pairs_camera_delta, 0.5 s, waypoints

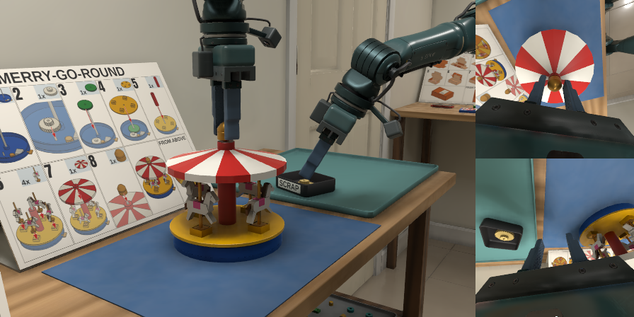R 126 16 875, -46 82 33, -28 22 -94, 44. L -17 -43 739, 1 98 22, 39 20 -90, 35. Base. Camera 293, -1 -98 -22

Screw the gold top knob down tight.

R: position x=+0 y=+0 z=+0 rotation rx=+0.0 ry=+0.6 rz=-0.5 | L: position x=+0 y=+1 z=+0 rotation rx=+0.0 ry=+0.2 rz=+0.0 grip=-35 | base forward=+0 left=+0 turn_left=+0.0
